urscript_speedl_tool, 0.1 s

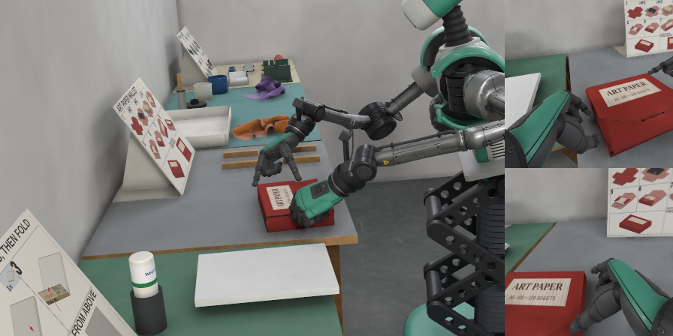R 13 573 1617, -2 75 -66, -98 10 14, 71, tips 15 -12 123, 15 104 124, 6 44 75, -10 40 66, -21 39 59. L 82 583 1372, -4 84 54, 100 -1 9, 25, tips 15 -19 125, 15 -75 126, 6 -44 74, -10 -40 66, -21 -39 60. Base. Camera 618, -3 31 95, 100 8 0

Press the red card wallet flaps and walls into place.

speedl(in_tool([-0.014, -0.001, -0.001, 0.00, 0.00, 0.00]), a=5) # right
rq_move(67) # right
set_thumb([0.000, 0.000, 0.000]) # right
set_index([0.000, 0.000, 0.000]) # right
set_middle([0.000, 0.000, 0.000]) # right
set_ring([0.000, 0.000, 0.000]) # right
set_little([0.000, 0.000, 0.000]) # right
speedl(in_tool([0.012, -0.004, 0.007, 0.00, 0.00, 0.00]), a=5) # left
rq_move(189) # left
set_thumb([0.000, 0.000, 0.000]) # left
set_index([0.000, 0.000, 0.000]) # left
set_middle([0.000, 0.000, 0.000]) # left
set_ring([0.000, 0.000, 0.000]) # left
set_little([0.000, 0.000, 0.000]) # left
set_base([0.000, 0.000, 0.00])
